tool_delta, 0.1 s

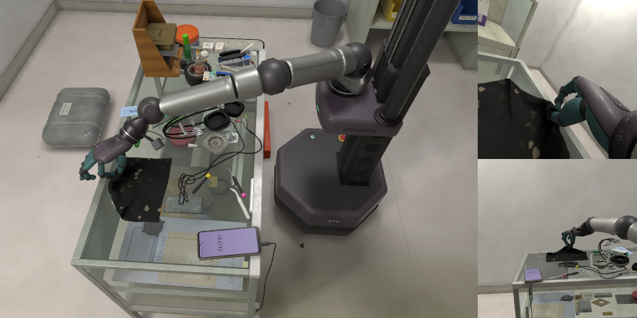R -375 845 539, -29 91 -30, -74 -41 -53, 16, tips 22 28 125, 19 34 100, 5 84 111, -13 107 122, -32 96 106. Camera 1631, 0 81 58, 100 0 0

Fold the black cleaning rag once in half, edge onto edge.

R500492509508501520496t499503500i499498497m500499500r500500500
